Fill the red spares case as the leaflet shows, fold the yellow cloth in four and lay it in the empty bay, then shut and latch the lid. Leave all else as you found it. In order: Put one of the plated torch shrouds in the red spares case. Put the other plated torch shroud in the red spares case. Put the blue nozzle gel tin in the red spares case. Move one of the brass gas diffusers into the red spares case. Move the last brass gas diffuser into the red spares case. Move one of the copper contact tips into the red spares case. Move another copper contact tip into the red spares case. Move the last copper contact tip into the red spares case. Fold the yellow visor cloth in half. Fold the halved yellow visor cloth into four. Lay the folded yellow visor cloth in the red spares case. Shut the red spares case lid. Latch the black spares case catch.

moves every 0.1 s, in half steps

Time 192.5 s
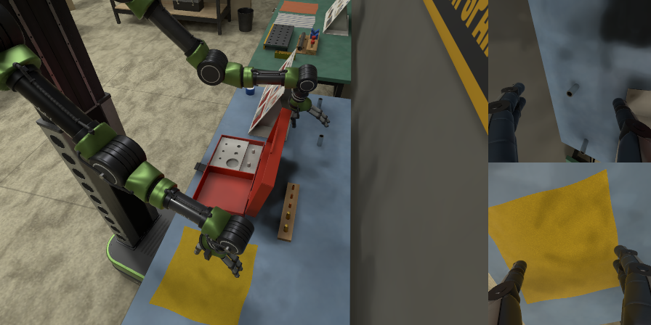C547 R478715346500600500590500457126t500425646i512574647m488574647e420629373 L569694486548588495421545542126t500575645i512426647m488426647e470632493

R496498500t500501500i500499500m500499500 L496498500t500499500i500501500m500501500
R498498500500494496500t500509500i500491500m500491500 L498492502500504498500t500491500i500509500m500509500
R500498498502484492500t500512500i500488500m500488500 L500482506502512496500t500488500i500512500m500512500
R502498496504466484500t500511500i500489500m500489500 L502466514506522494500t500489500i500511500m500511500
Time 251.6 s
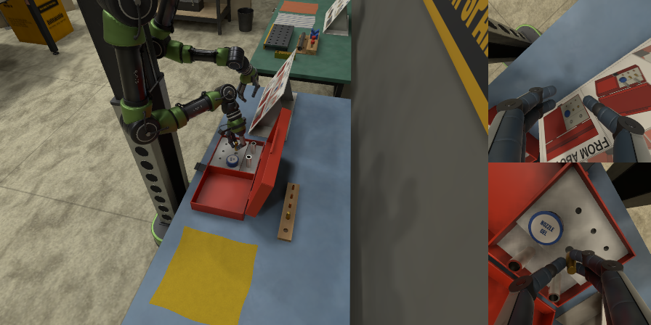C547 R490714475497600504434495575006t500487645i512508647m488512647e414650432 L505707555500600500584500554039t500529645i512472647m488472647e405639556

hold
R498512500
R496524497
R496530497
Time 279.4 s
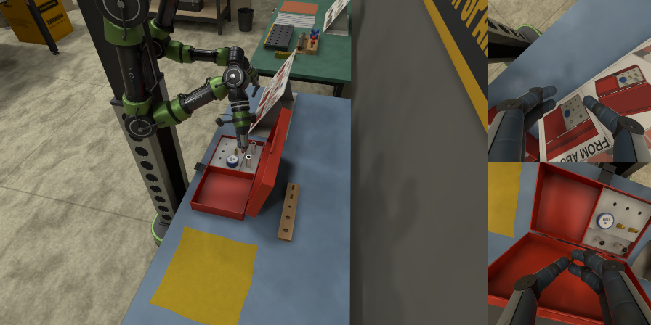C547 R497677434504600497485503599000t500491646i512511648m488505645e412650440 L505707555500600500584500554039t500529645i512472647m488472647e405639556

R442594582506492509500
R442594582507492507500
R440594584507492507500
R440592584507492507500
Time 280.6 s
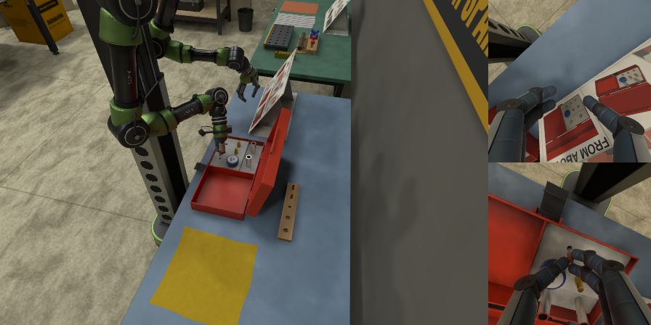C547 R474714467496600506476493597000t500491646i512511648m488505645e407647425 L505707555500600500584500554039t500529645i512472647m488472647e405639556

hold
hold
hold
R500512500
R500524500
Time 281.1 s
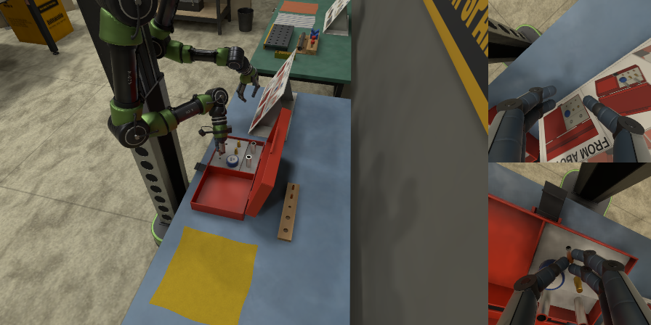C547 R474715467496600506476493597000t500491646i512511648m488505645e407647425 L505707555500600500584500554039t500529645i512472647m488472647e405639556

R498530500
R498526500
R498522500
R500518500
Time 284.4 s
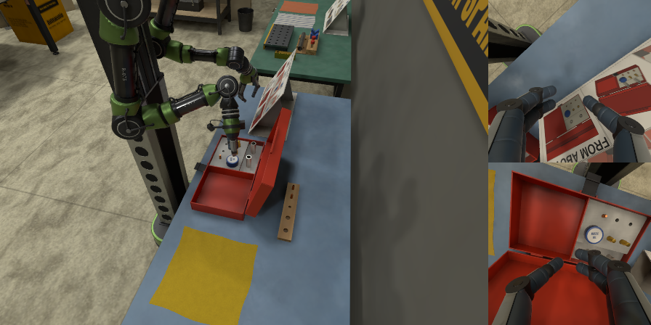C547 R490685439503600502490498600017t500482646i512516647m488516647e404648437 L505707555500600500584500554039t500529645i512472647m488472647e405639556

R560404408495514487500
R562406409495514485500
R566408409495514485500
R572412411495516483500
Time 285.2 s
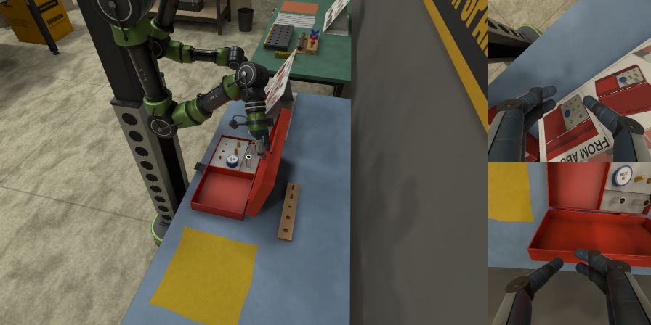C547 R517659410520598496511501599017t500482646i512516647m488516647e433651442 L505707555500600500584500554039t500529645i512472647m488472647e405639556

R615502428502532492500
R617534440505534497500
R616558455508536502500
R609582467509540506500
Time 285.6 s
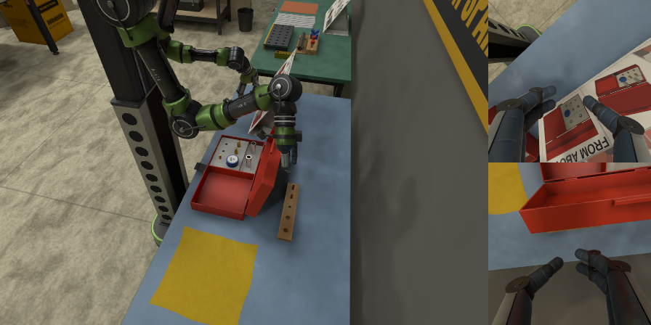C547 R537665399520598496530498595017t500482646i512516647m488516647e452648437 L505707555500600500584500554039t500529645i512472647m488472647e405639556

R601596478509542508500
R586606489511544508500
R574612499511546508500
R557614510511546506500
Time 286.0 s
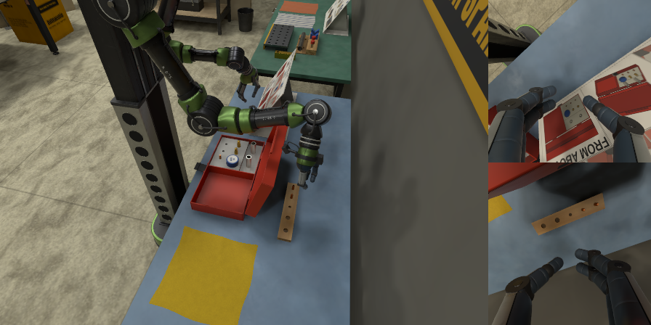C547 R552683397514599497554495584017t500482646i512516647m488516647e468641433 L505707555500600500584500554039t500529645i512472647m488472647e405639556

R541612519511548506500
R521604527509548506500
R505596534509548504500
R490588541509548504500
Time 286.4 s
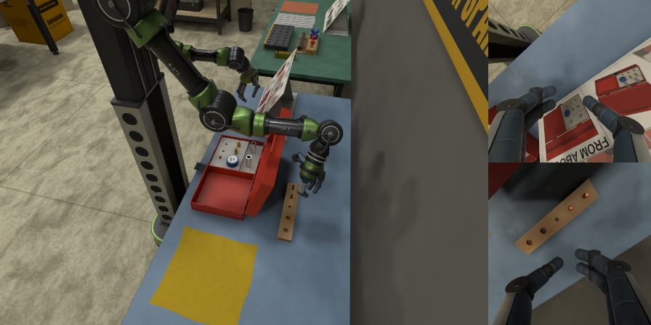C547 R556701402510600500575493566017t500482646i512516647m488516647e479635432 L505707555500600500584500554039t500529645i512472647m488472647e405639556

R479582545510548502500
R469574549509548504500
R465568550509548504500
R463560550509548504500
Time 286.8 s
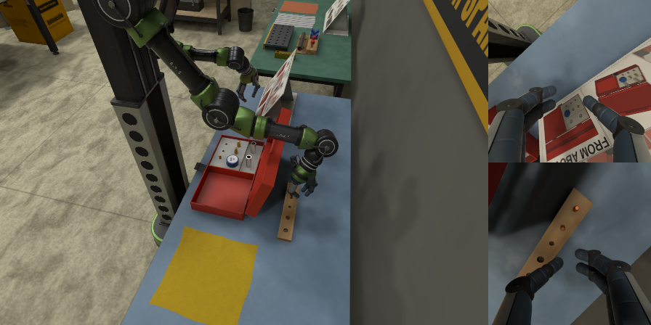C547 R551714410508600502591492542017t500482646i512516647m488516647e481634432 L505707555500600500584500554039t500529645i512472647m488472647e405639556

R464550546507544504500
R470538537505534505500
R478524528505524503500
R487512516504514503500
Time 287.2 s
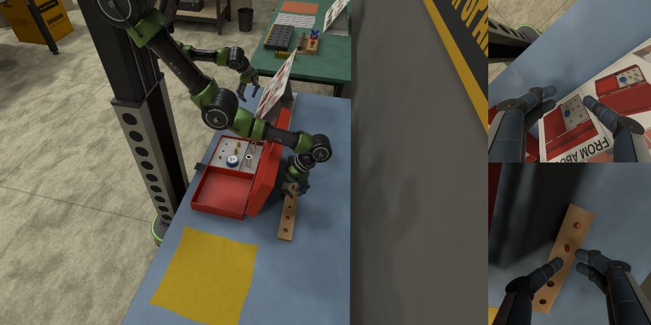C547 R547720416506600504597493523017t500482646i512516647m488516647e480635433 L505707555500600500584500554039t500529645i512472647m488472647e405639556

R492504509
hold
hold
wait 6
R496512499
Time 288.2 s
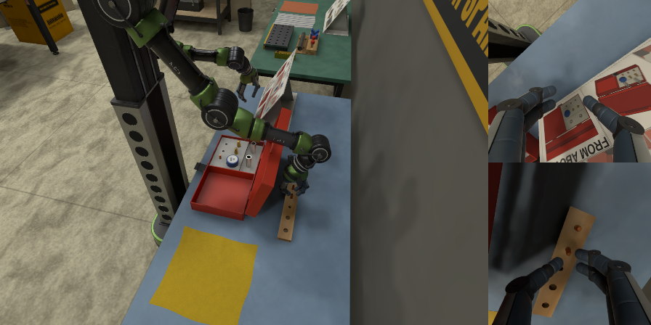C547 R546721416506600504598493521017t500482646i512516647m488516647e480635433 L505707555500600500584500554039t500529645i512472647m488472647e405639556

R496526501
R496534501
R498532500
R500522500
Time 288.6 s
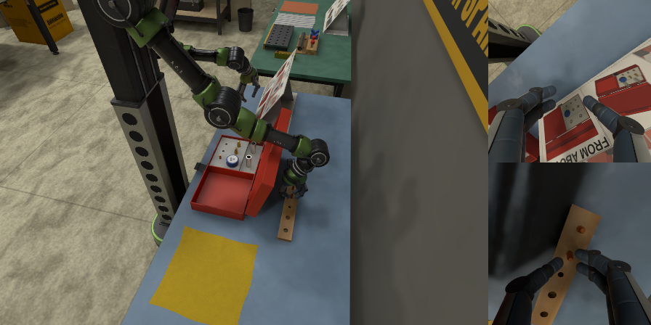C547 R546726416506600504598494521017t500482646i512516647m488516647e482633432 L505707555500600500584500554039t500529645i512472647m488472647e405639556

hold
hold
Rt500506500i500495500m500496500
Ri500494500m500495500
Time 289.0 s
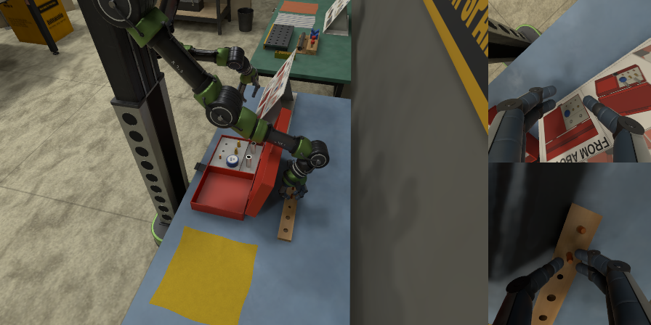C547 R546727416506600504598493521014t500484646i512515647m488515647e484632432 L505707555500600500584500554039t500529645i512472647m488472647e405639556

Rt500507500m500495500
Rt500507500i500494500m500495500
Rt500506500i500494500m500495500
Rt500501499i500499499m500495500
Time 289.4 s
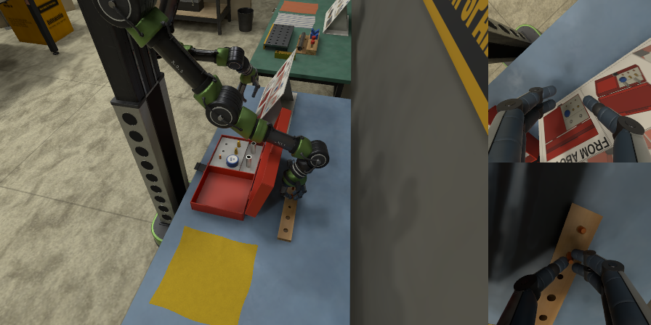C547 R546727416506600504598493521003t500490647i512511648m488509647e484632432 L505707555500600500584500554039t500529645i512472647m488472647e405639556

Ri500499499m500494500
Rt500505498i500495498m500499499
R498496500t500508498i500493498m500499499
R498482500
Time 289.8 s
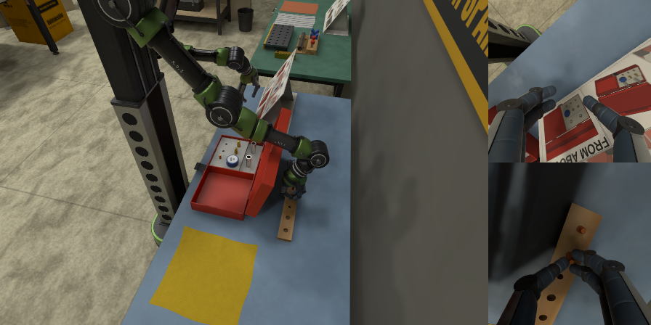C547 R546727416506600504598493521000t500492646i512511648m488506646e484632432 L505707555500600500584500554039t500529645i512472647m488472647e405639556

R498468500500498498500t500506498
R498466500500490498500
R500470498498482500500t500504498
R509470494498470500500
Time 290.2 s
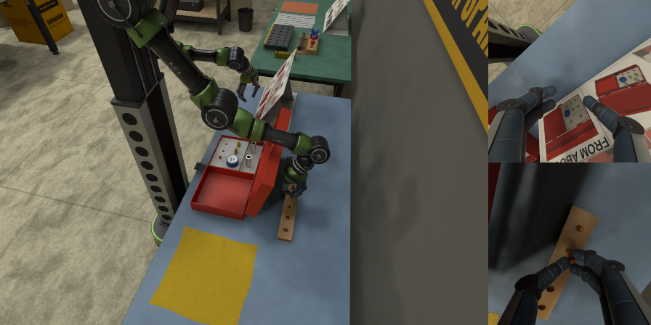C547 R546722416506600505596493527000t500492646i512511648m488506646e480635433 L505707555500600500584500554039t500529645i512472647m488472647e405639556

R519462488496462499500
R527450479496456499500
R532440472494452499500
R535430468494452499500
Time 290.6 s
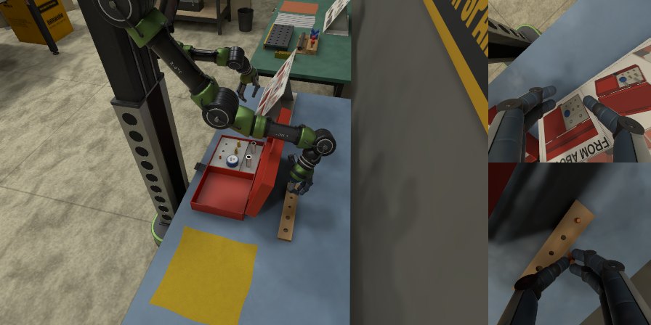C547 R551713413506600504586493551000t500492646i512511648m488506646e480634433 L505707555500600500584500554039t500529645i512472647m488472647e405639556

R535424468493452496500
R529416469493452496500
R523410470491452496500
R510404473491452494500
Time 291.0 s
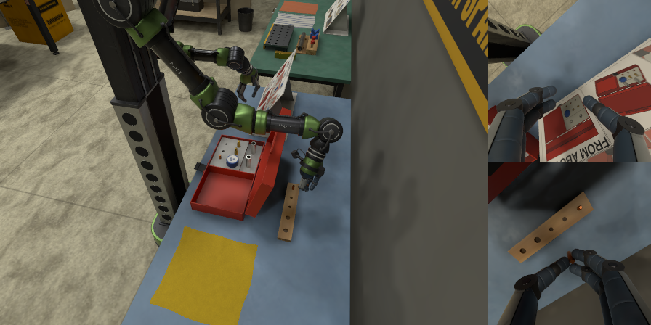C547 R556699407507600502568494573000t500492646i512511648m488506646e480635434 L505707555500600500584500554039t500529645i512472647m488472647e405639556

R496402479491452494500
R480398486491452494500
R465396493489454494500
R447392499489454492500
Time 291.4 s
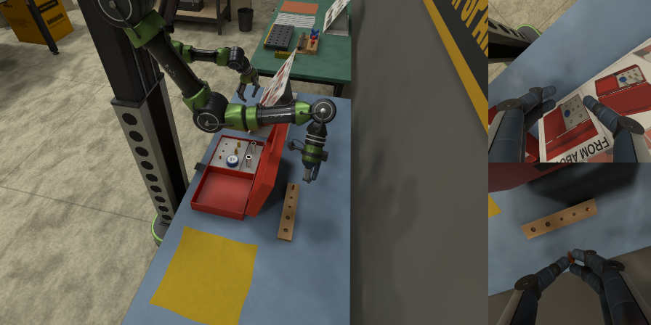C547 R553682405511599499545496589000t500492646i512511648m488506646e473639435 L505707555500600500584500554039t500529645i512472647m488472647e405639556

R431392506488454491500
R418394514488454491500
R408398520487454493500
R398406528489456496500
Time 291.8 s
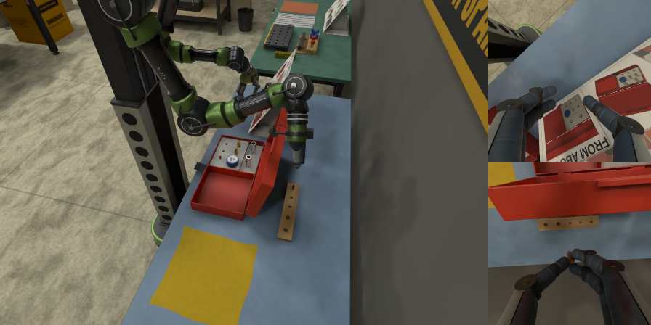C547 R540664407517599495519502598000t500492646i512511648m488506646e459646438 L505707555500600500584500554039t500529645i512472647m488472647e405639556

R391416535490458498500
R382438545492460500500
R382462555493460505500
R388498569494464509500
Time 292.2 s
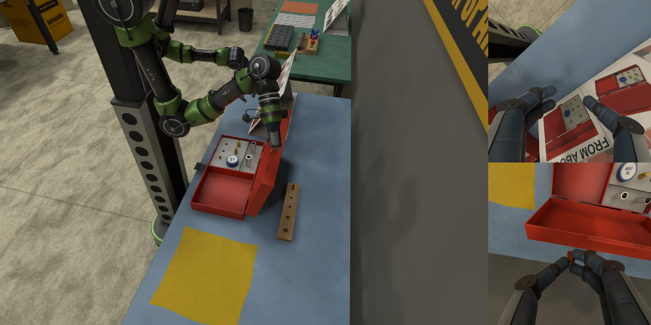C547 R521655414518598494496507600000t500492646i512511648m488506646e443650441 L505707555500600500584500554039t500529645i512472647m488472647e405639556

R396530577497470514500
R411560586501476516500
R424576589502480519500
R436588591505484517500
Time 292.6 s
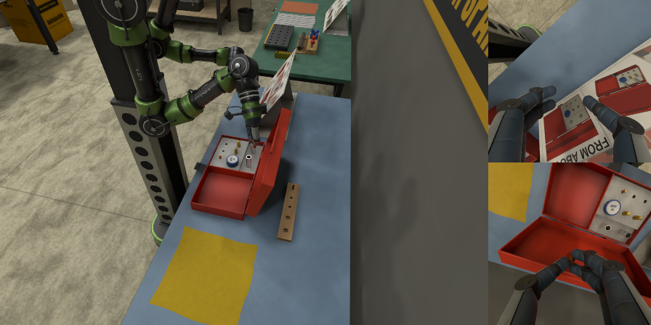C547 R507664429509599495481507598000t500492646i512511648m488506646e425651442 L505707555500600500584500554039t500529645i512472647m488472647e405639556

R442592590505486515500
R446594591505486513500
R448594593505486513500t500504499i500492497
R450594594506486511500
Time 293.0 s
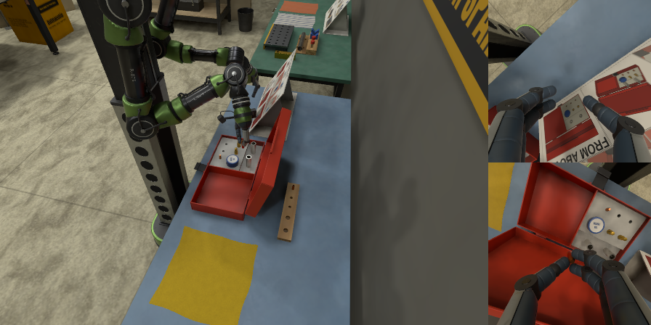C547 R498680444502600497473503596000t500492646i512511648m488506646e414650439 L505707555500600500584500554039t500529645i512472647m488472647e405639556

R450594594506486511500
R448594593506486509500
R446592593507486507500
R444592593505486505500
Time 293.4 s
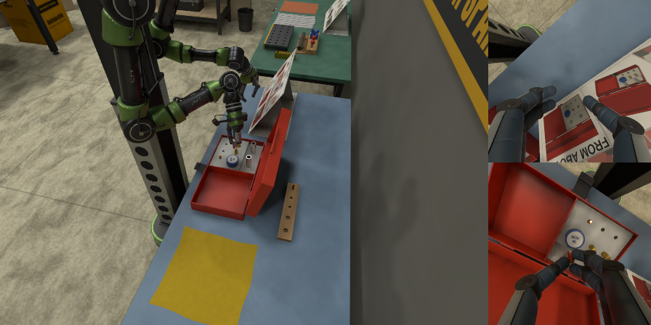C547 R489696460497600499465499594000t500492646i512511648m488506646e411649433 L505707555500600500584500554039t500529645i512472647m488472647e405639556

R444590593505486503500
R443586588507486504500
R446580583510488502500
R456564566510490502500
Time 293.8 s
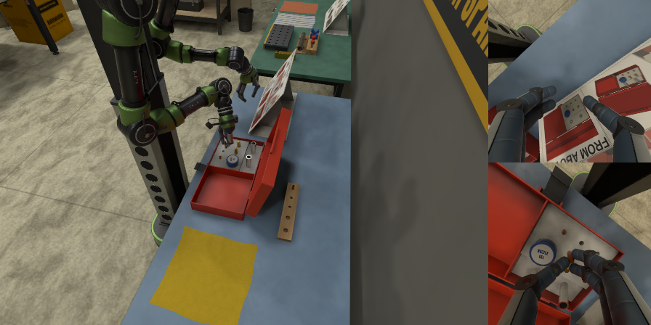C547 R479710474495600502457496590000t500492646i512511648m488506646e413649429 L505707555500600500584500554039t500529645i512472647m488472647e405639556

R467546548508494502500
R482526527
hold
hold
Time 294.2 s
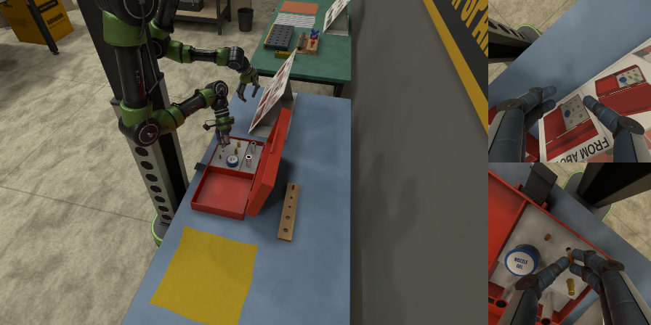C547 R476715479494600504456494589000t500492646i512511648m488506646e415649428 L505707555500600500584500554039t500529645i512472647m488472647e405639556

R500500502
hold
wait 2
R500508498496500499500
R502518498490500500500
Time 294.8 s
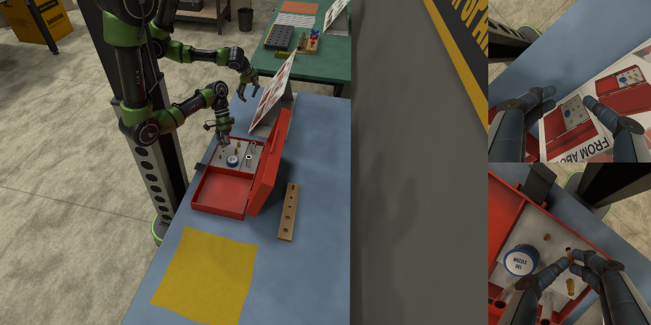C547 R476715479494600504456494589000t500492646i512511648m488506646e415649428 L505707555500600500584500554039t500529645i512472647m488472647e405639556

R503526496488500500500
R505526497488500500500
R503526496492500500500
R500522498
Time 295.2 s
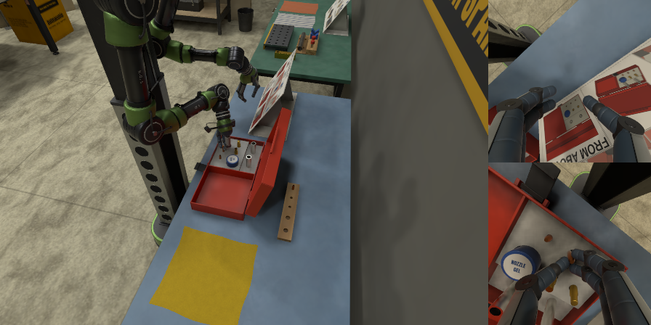C547 R477720478494600497456500590000t500492646i512511648m488506646e417650431 L505707555500600500584500554039t500529645i512472647m488472647e405639556

hold
R498508500
hold
R500504500
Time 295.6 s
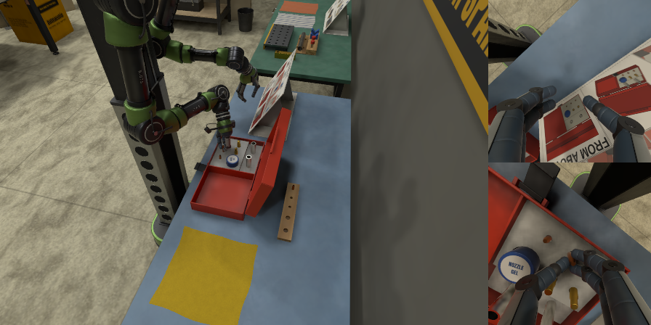C547 R477721479494600497456500590000t500492646i512511648m488506646e418650431 L505707555500600500584500554039t500529645i512472647m488472647e405639556

hold
hold
R500496500
R500490500
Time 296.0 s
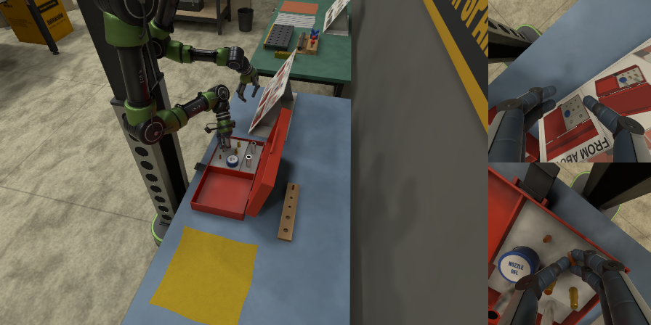C547 R477720479494600497456500590000t500492646i512511648m488506646e418650431 L505707555500600500584500554039t500529645i512472647m488472647e405639556

R498488500
hold
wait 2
R500500500
hold
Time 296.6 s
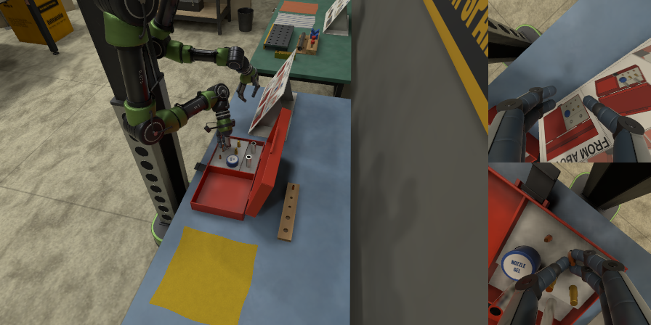C547 R477719479494600497456500590000t500492646i512511648m488506646e418650431 L505707555500600500584500554039t500529645i512472647m488472647e405639556

R500500500502500500500
R498500498506500499500
R498500498513500499500
R498500498516500499500
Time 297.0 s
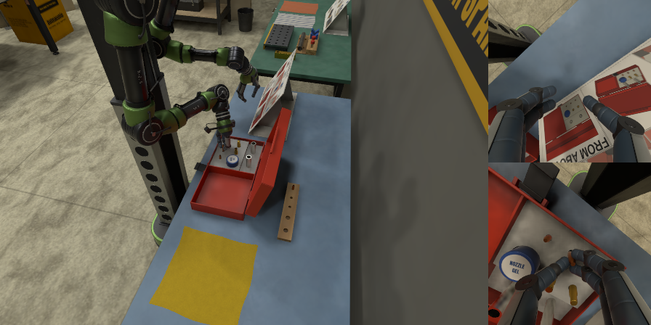C547 R477719479495600501456496590000t500492646i512511648m488506646e417650430 L505707555500600500584500554039t500529645i512472647m488472647e405639556

R498502498516500499500
R498506498513500499500
R498510500
R498514500
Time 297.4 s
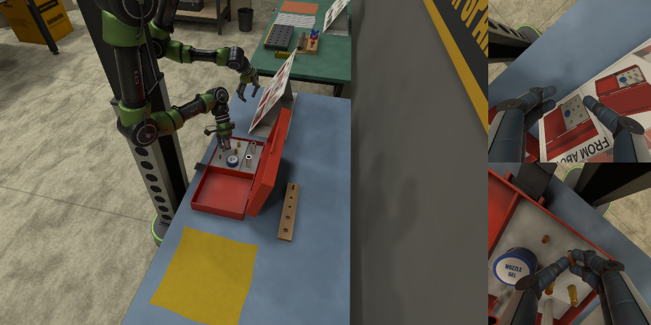C547 R477720478495600508456491589000t500492646i512511648m488506646e414649428 L505707555500600500584500554039t500529645i512472647m488472647e405639556

R498514500
hold
hold
hold
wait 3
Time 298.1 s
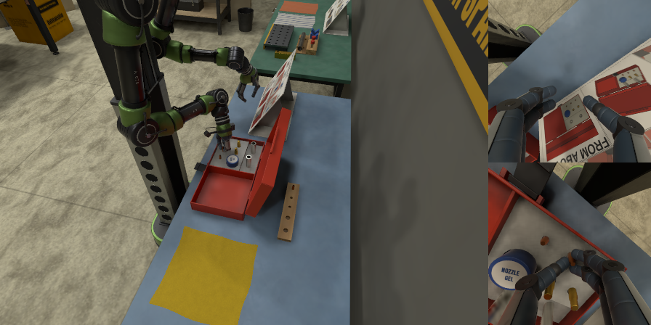C547 R477722478495600508456491589000t500492646i512511648m488506646e414649428 L505707555500600500584500554039t500529645i512472647m488472647e405639556

R500500500
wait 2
R500506500
R500510500t500503499i500494498
Rt500501500i500498500
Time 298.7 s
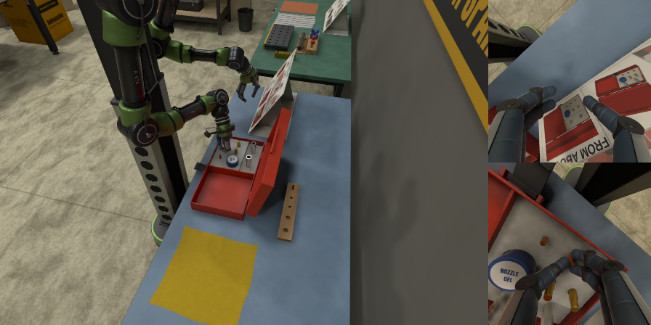C547 R477723478495600508456491589000t500492646i512511648m488506646e414649428 L505707555500600500584500554039t500529645i512472647m488472647e405639556

Rt500499500i500501500m500501500
Rt500497500i500502500m500503500
Rt500496500i500503499m500504500
Rt500494500i500504499m500505500
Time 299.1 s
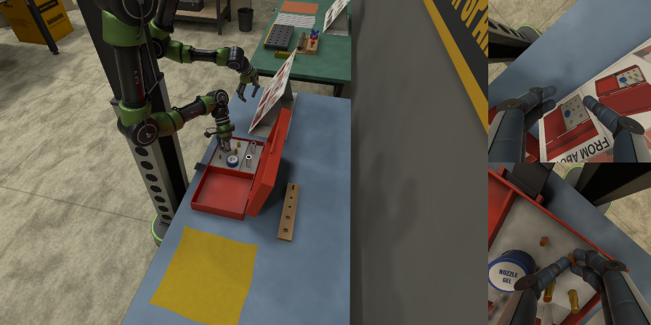C547 R477723478495600508456491589002t500492645i512514648m488508646e414649428 L505707555500600500584500554039t500529645i512472647m488472647e405639556

Rt500490501i500505499m500506501
Rt500490500i500502499
Rt500491501i500499500
R498502498t500493501m500502500
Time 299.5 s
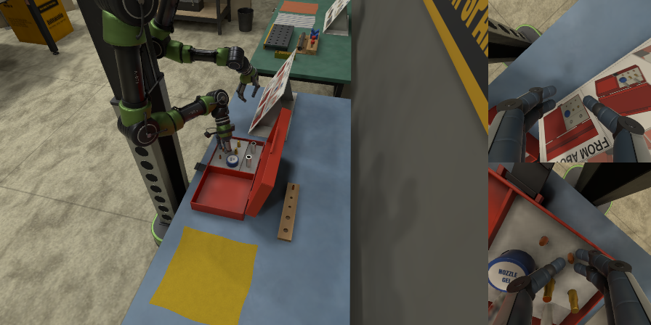C547 R477723479495600508456491589013t500484645i512517647m488513647e414649428 L505707555500600500584500554039t500529645i512472647m488472647e405639556

R498500498t500493501i500499500m500503500
R498488498t500493501i500501500
R500474498
R505456495498502500500t500499501
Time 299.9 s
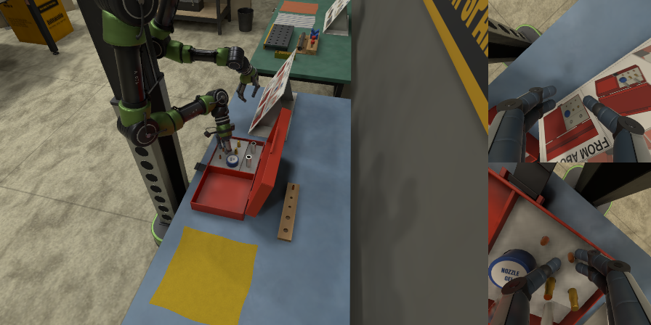C547 R477721478495600508456491589021t500478646i512516647m488516647e414649428 L505707555500600500584500554039t500529645i512472647m488472647e405639556

R511444488494504499500t500503500
R524428472493506496500t500505500
R538412457491508494500
R549402441491510492500
